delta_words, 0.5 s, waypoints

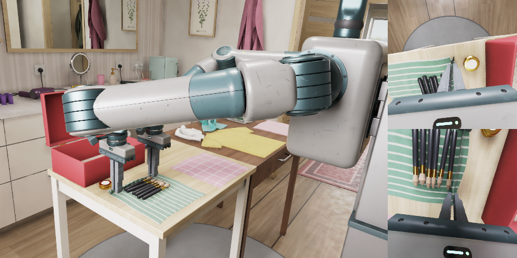R -125 521 1070, 0 100 0, -81 -1 59, 7. L -230 521 933, 0 100 0, -80 0 60, 6. Base. Camera 534, 2 30 95, 100 -7 0

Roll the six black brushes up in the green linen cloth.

R right 1 down 4 tipaway 0 close 1 L down 3 near 1 tipaway 0 open 1 B500500500
